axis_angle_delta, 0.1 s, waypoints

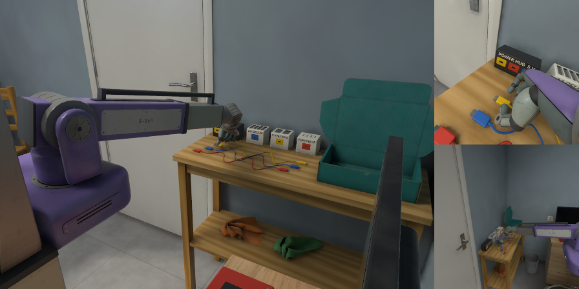R 761 11 15, -7 40 -91, 99 15 -1, 12, tips 17 26 104, 17 69 106, 6 37 87, -9 31 79, -18 32 71. Base. Camera -327 -650 531, 79 49 -38, 52 -85 -1

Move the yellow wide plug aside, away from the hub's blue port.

position: 0.0 0.1 -0.8; rotation: -0.23 -0.64 -0.73 0.8; gripper: 1.2; thumb: 0.0 0.0 0.0; index: 0.0 0.0 0.0; middle: 0.0 0.0 0.0; ring: 0.0 0.0 -0.1; little: 0.1 0.0 -0.1
base: 0.0 0.0 0.0
